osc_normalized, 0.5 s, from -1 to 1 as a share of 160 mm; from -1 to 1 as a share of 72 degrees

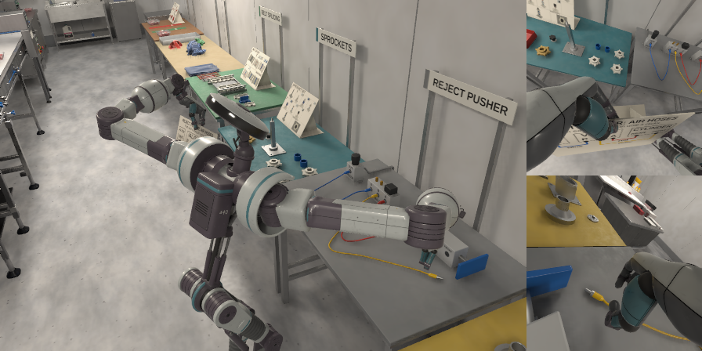R 531 -562 60, -1 0 -100, -95 -30 1, 18, tips 24 32 133, 26 85 135, 8 55 93. L 321 643 362, -42 -57 -71, -86 1 50, 0, tips 16 -48 152, 25 -64 154, 4 -68 155. Base. Camera -732 -1092 1240, 55 66 -51, 74 -67 -6

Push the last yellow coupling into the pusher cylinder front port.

[0.000, -0.119, -0.243, 0.001, 0.001, -0.014, 0.70, 0.000, 0.000, 0.000, 0.000, 0.000, 0.000, 0.000, 0.000, 0.000, 0.000, 0.000, 0.000, 0.000, 0.000, 0.000, 1.00, 0.010, -0.001, 0.001, 0.004, 0.017, -0.008, 0.000, 0.000, 0.000, 0.000, 0.000, 0.000]
